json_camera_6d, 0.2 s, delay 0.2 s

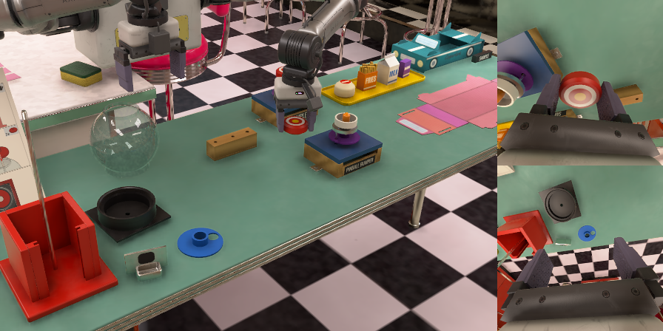R -176 -164 1083, -2 85 52, 81 -30 51, 94. L 104 -94 1326, -2 85 52, -100 4 -9, 56. Camera 731, 2 -85 -52
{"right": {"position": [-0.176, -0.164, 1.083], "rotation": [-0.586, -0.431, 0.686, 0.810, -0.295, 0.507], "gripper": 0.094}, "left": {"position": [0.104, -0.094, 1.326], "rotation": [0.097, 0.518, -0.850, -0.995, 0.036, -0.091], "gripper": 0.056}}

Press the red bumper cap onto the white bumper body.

{"right": {"position": [-0.176, -0.164, 1.083], "rotation": [-0.586, -0.431, 0.686, 0.810, -0.295, 0.507], "gripper": 0.094}, "left": {"position": [0.187, -0.143, 1.338], "rotation": [0.097, 0.519, -0.849, -0.995, 0.038, -0.090], "gripper": 0.045}}
